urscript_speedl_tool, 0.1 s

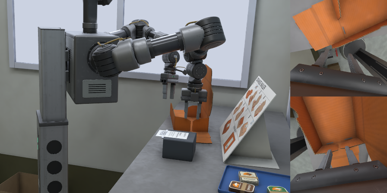R 227 423 1542, -2 100 1, 100 2 -4, 42. L 141 405 1843, -2 98 -19, -59 -16 -79, 59. Base. Camera 500, 1 22 98, 100 -4 0

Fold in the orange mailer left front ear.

speedl(in_tool([0.000, 0.000, 0.000, 0.00, 0.00, 0.00]), a=5) # right
rq_move(152) # right
speedl(in_tool([-0.031, -0.071, 0.080, -0.04, 0.04, -0.55]), a=5) # left
rq_move(119) # left
set_base([0.000, 0.000, 0.00])
